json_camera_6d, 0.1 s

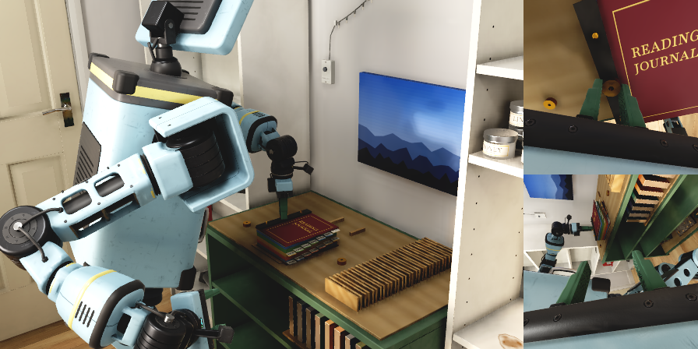R -91 269 1140, 37 -2 93, 18 98 -6, 60. L 67 119 1771, 4 94 33, 9 33 -94, 24. Base. Camera 817, -4 -94 -34
{"right": {"position": [-0.091, 0.269, 1.140], "rotation": [0.910, -0.193, -0.366, 0.185, 0.981, -0.057], "gripper": 0.060}, "left": {"position": [0.067, 0.119, 1.771], "rotation": [0.996, -0.064, 0.069, 0.087, 0.330, -0.940], "gripper": 0.024}, "base": [0.000, 0.000, 0.000]}

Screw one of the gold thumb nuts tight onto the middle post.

{"right": {"position": [-0.090, 0.269, 1.140], "rotation": [0.910, -0.192, -0.366, 0.184, 0.981, -0.057], "gripper": 0.060}, "left": {"position": [0.069, 0.119, 1.770], "rotation": [0.917, 0.088, -0.389, -0.396, 0.318, -0.861], "gripper": 0.000}, "base": [0.000, 0.000, 0.000]}
